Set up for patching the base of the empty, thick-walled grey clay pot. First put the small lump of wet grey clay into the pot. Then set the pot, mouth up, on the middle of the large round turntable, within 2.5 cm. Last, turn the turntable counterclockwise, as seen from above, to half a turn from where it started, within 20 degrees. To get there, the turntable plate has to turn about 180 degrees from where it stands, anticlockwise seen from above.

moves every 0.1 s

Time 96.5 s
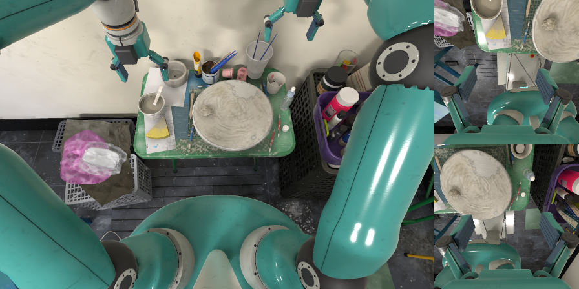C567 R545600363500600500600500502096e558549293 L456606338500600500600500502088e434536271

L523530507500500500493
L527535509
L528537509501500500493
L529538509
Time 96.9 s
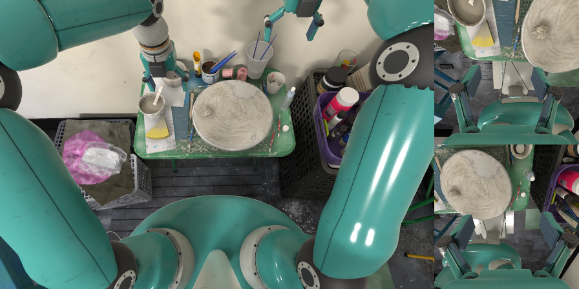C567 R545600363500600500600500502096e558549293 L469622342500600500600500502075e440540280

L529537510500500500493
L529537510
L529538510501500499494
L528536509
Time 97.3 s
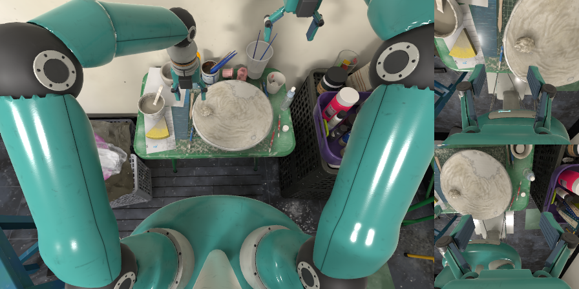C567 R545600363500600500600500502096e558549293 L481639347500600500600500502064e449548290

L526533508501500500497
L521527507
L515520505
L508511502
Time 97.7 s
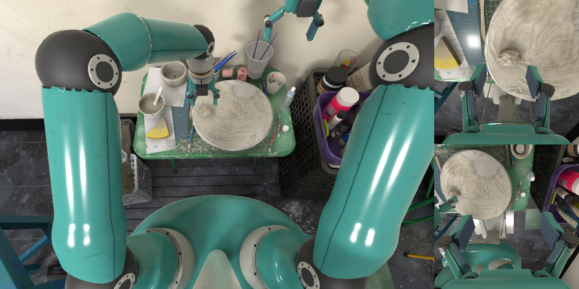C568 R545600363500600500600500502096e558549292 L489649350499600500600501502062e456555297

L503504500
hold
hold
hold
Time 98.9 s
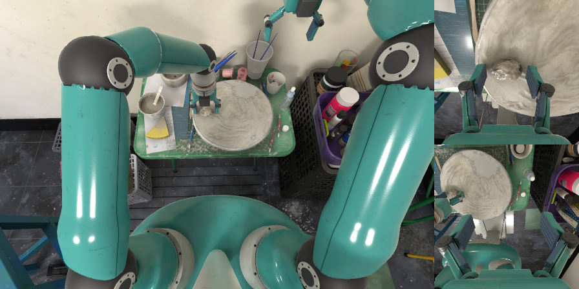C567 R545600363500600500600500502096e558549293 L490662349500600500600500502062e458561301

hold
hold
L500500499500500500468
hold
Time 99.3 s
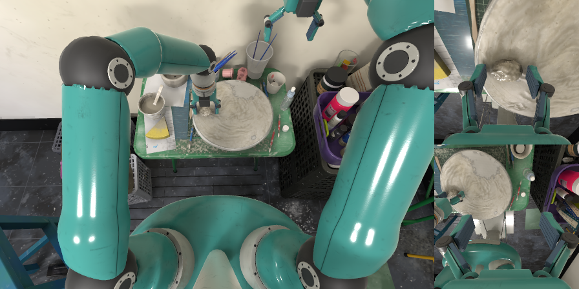C567 R545600363500600500600500502096e558549293 L490662349500600500600500502061e458561301

hold
hold
L500501500
hold
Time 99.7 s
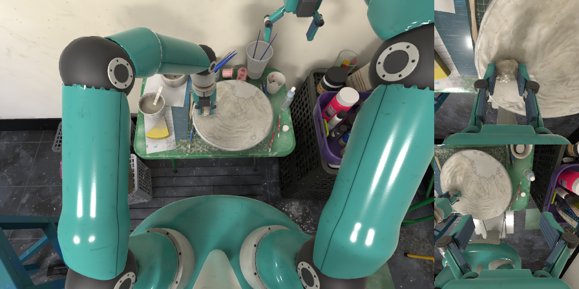C567 R545600363500600500600500502096e558549293 L490662349500600500600500502031e458561301

hold
hold
hold
hold
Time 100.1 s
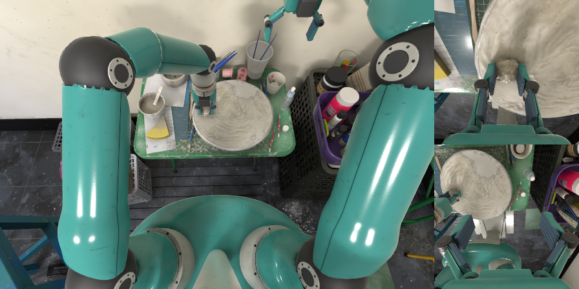C567 R545600363500600500600500502096e558549293 L490662349500600500600500502030e458561301

L500501499
hold
L500501499
hold
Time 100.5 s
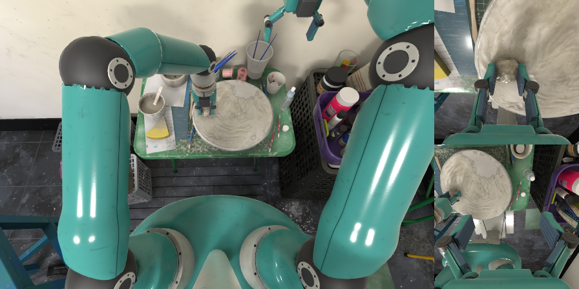C567 R545600363500600500600500502096e558549293 L490662349500600500600500502030e458561301

hold
L500489499
L500477499
L500474500
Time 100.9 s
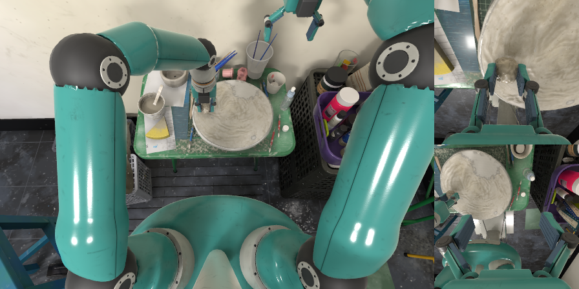C567 R545600363500600500600500502096e558549293 L490655349500600500600500502030e457559300

L500479500
L500488500
hold
L500500499
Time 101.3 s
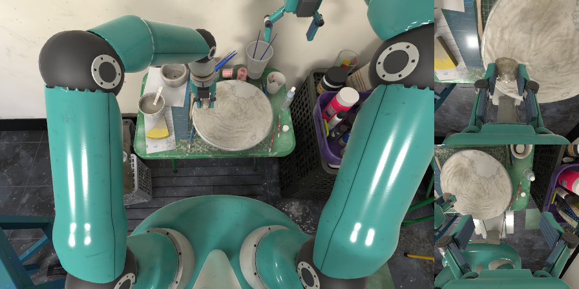C567 R545600363500600500600500502096e558549293 L490651349500600500600500502030e457556297

hold
L499501501
L494501509501500500500
L488501518503500500500
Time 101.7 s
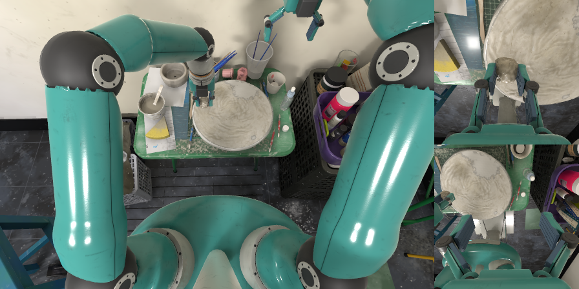C567 R545600363500600500600500502096e558549293 L489651352500600501600500502030e456557298

L481501528504500500500
L476500536506500500500
L473500540507500500500
L472501541507500500500
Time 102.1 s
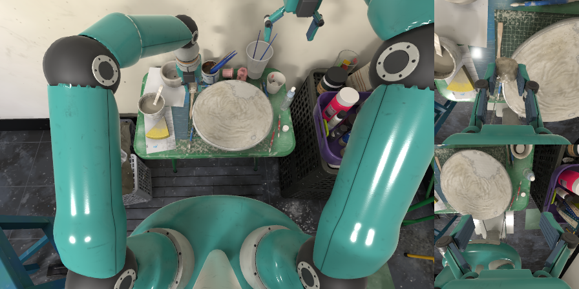C567 R545600363500600500600500502096e558549293 L480651365500600508600500502030e452562302

L472501541507500500500
L473502541507500500500
L473505541507500500500
L473508541507500501500
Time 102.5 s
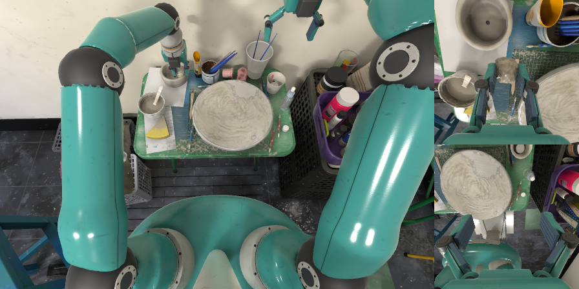C567 R545600363500600500600500502096e558549293 L466652386500598519600500502030e449572308

L474510539507500501500
L477511534507500500500
L483510526505500500500
L489508517504500500500
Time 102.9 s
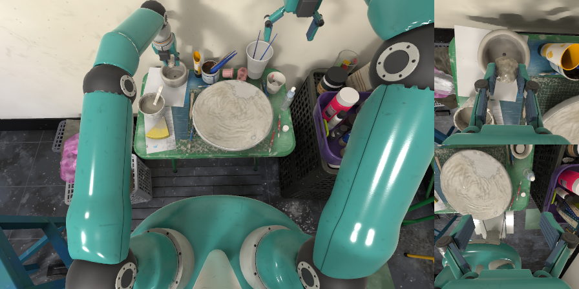C567 R545600363500600500600500502096e558549292 L458656398500597525600500502030e448587313

L495505509
hold
hold
hold
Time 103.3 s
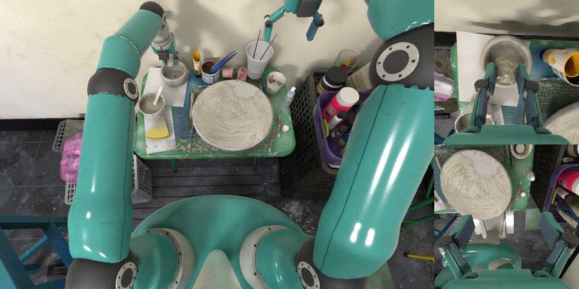C567 R545600363500600500600500502096e558549293 L456657401500596527600500502030e448590314

hold
hold
L500509500
L500519500
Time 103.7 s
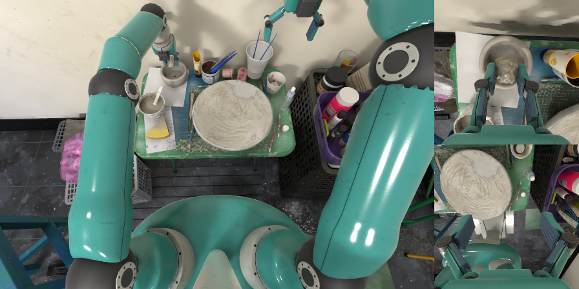C567 R545600363500600500600500502096e558549293 L456659401500596528600500502030e448591315

L500527500
L500529500
L500526500
L500522500
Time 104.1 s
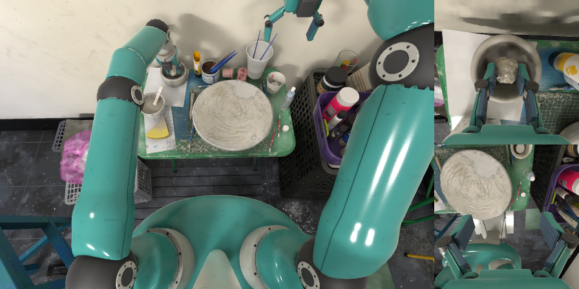C568 R545600363500600500600500502096e558549293 L456671401500596527600500502030e448598316

L500517500
L500513499500500500507
L500508499
hold
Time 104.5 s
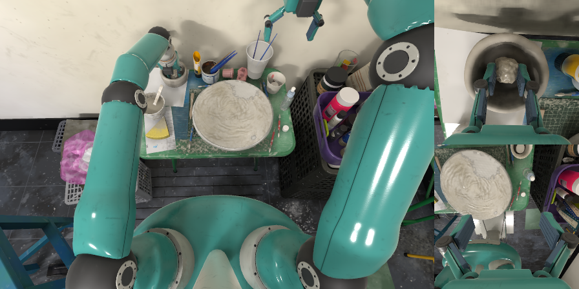C567 R545600363500600500600500502096e558549293 L456676401500596527600500502035e449602316

hold
hold
hold
hold
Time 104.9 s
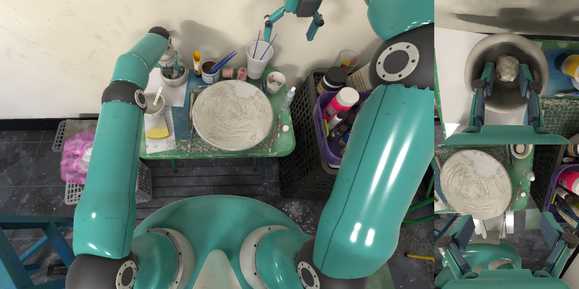C567 R545600363500600500600500502096e558549293 L456676401500596527600500502037e449602316

L500491500
L500481500
L499473500
L495472499
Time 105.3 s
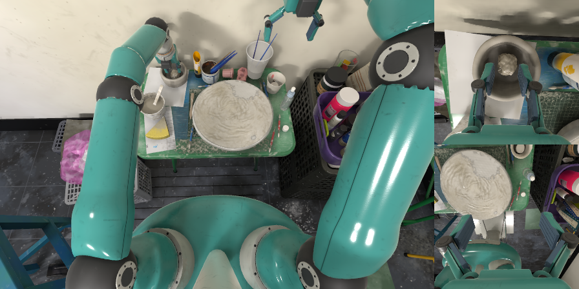C567 R545600363500600500600500502096e558549293 L456667401500596528600500502037e448597316

L483480499
L473491499500500500497
L474498500
L482499501
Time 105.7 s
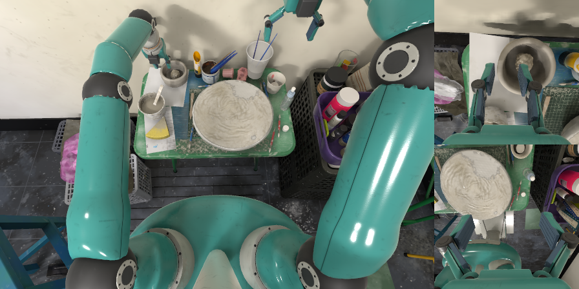C567 R545600363500600500600500502096e558549293 L446663402500596528600499502034e443594315

L491501500
hold
hold
hold
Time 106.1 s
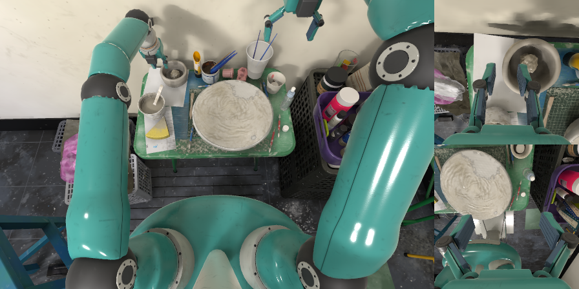C567 R545600363500600500600500502096e558549293 L445663402500596528600500502034e442595315

hold
hold
L500508499
L500515499
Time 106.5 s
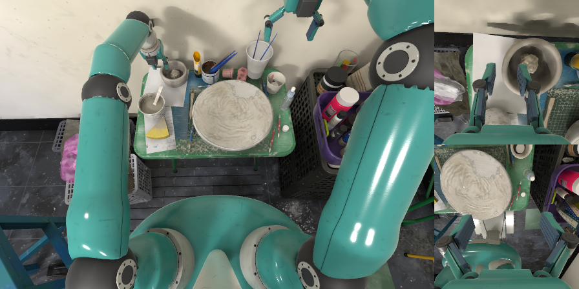C567 R545600363500600500600500502096e558549293 L445665402500596527600500502034e442595315

L500520500
L500521500
L500519499
L500514500
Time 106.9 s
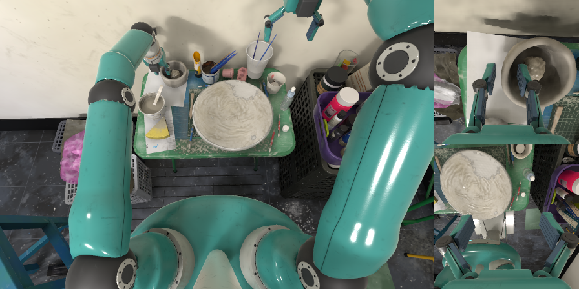C567 R545600363500600500600500502096e558549293 L445673402500596527600500502034e443600316

L500508500
hold
hold
L500500499500500500466
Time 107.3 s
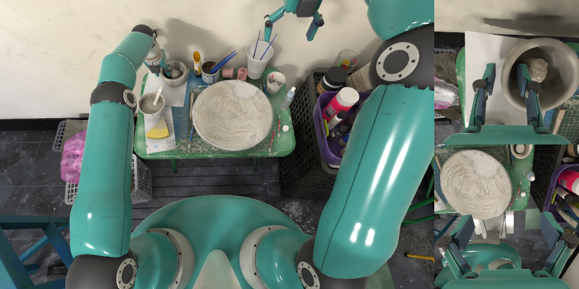C567 R545600363500600500600500502096e558549293 L445674402500596528600500502034e443602316

hold
hold
hold
hold
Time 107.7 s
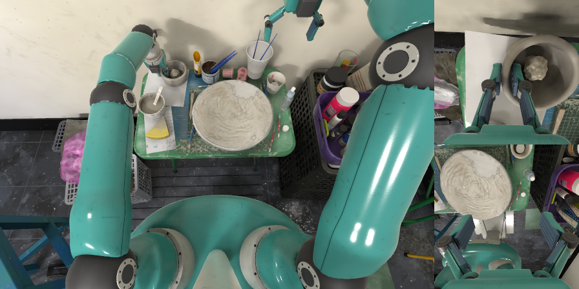C567 R545600363500600500600500502096e558549293 L445674402500596527600500502015e443602316

hold
hold
hold
L500491500
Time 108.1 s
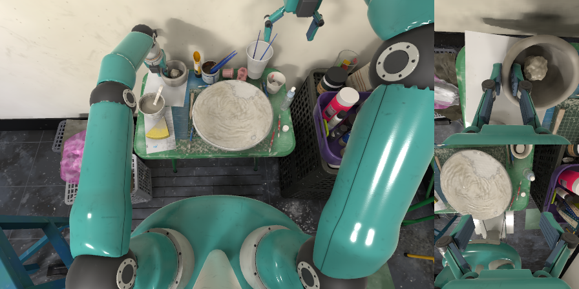C567 R545600363500600500600500502096e558549293 L445674402500596527600500502014e443602316

L500480500
L501466500
L501457499
L500455498
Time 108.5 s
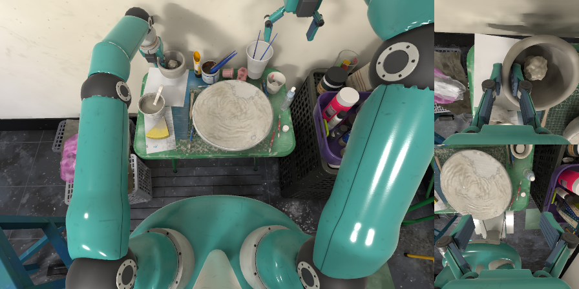C568 R545600363500600500600500502096e558549293 L445659402499596528600500502014e443594315

L500459498
L500469499
L499479500
L500490499
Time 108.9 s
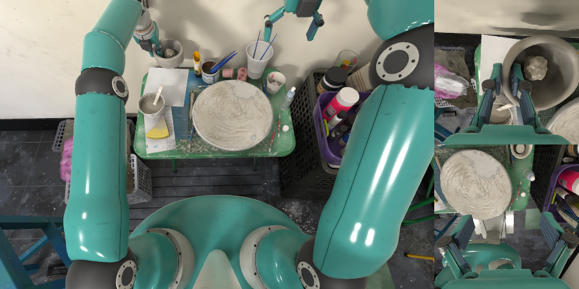C567 R545600363500600500600500502096e558549293 L445647402500596527600500502014e443589314

hold
R500500499
hold
L501500498
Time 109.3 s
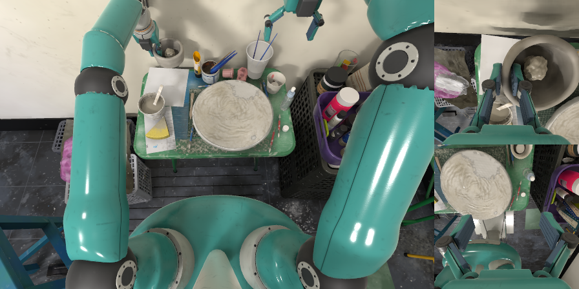C568 R545600363500600500600500502096e558549293 L445647401499596527600500502014e443588313

L506500490
L513499481
L519497471
L524498463
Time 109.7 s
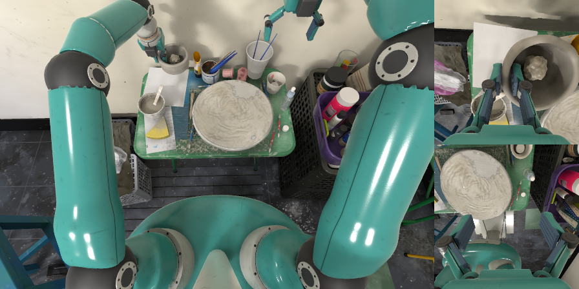C568 R545600363500600500600500502096e558549293 L450647394499596528600500502014e441575309

L530499458
L534500456
L537501458
L540501461
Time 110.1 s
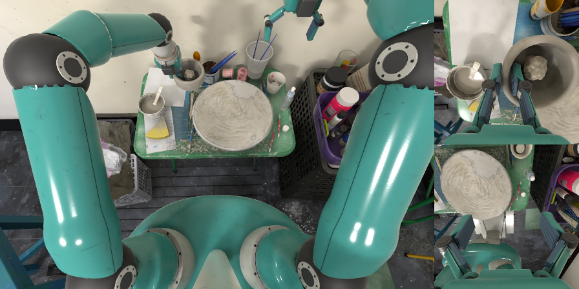C567 R545600363500600500600500502096e558549293 L466647374499596528600500502014e443559300

L543501464
L545501467
L546501469
L546501469
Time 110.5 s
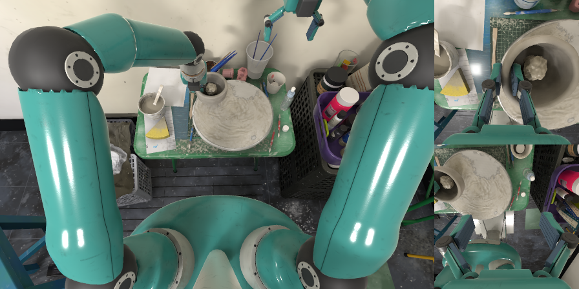C568 R545600363500600500600500502096e558549293 L486647360499596528600500502014e452552295

L545502470
L542503472
L531510479
L517519489
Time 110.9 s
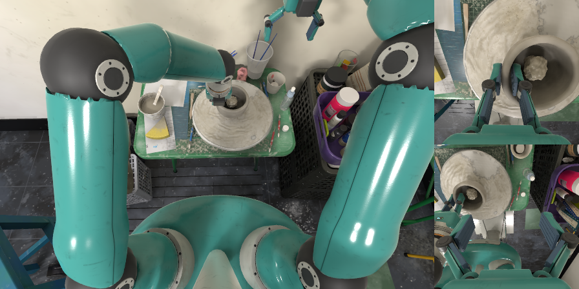C567 R545600363500600500600500502096e558549293 L502651350499596528600500502014e462551292

L506522496
L501518499500501499518
L500511499
L500504499500500500500
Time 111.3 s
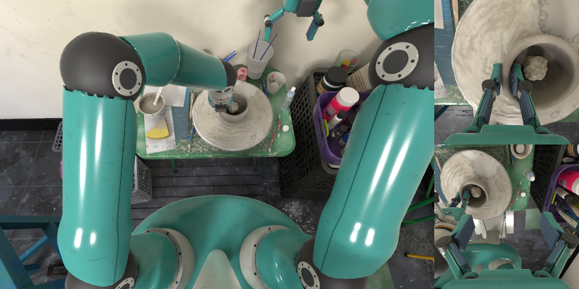C567 R545600363500600500600500502096e558549293 L503657349500596528600500501016e465554295

hold
hold
hold
hold
hold
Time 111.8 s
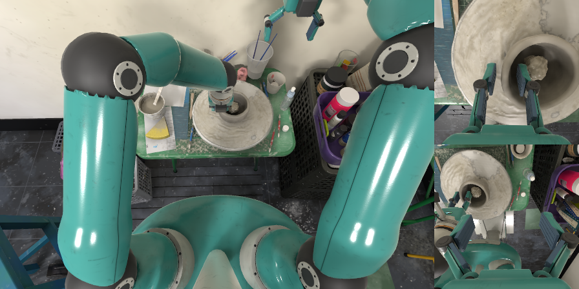C567 R545600363500600500600500502096e558549293 L503657349500596527600500501032e465555295

L500490499
R499502499500500500494 L498478499500500500505
R491507497 L491469496
R482515495500500500482 L482468493498500500516
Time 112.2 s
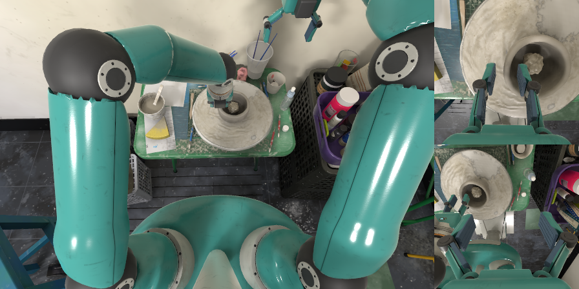C567 R543601363500600500600500502091e557549293 L501649349500596527600500501037e462550291

R472522493 L468476488496500500500
R465528492500500500484 L458485485495500500515
R460531491 L453489483495500500500
R460531491501500500480 L453489483495500500517
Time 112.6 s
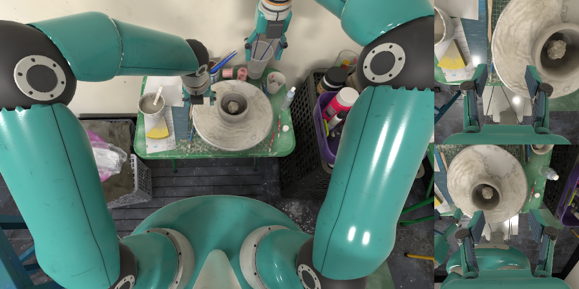C567 R529612360500600499600500502065e552548292 L484640343500598521600500501060e449542284

R461531490 L453490483495500500500
R460532490500500501480 L453490483495500500517
R460532491 L453490483495499501500
R460532491500500500480 L454489483495499501516
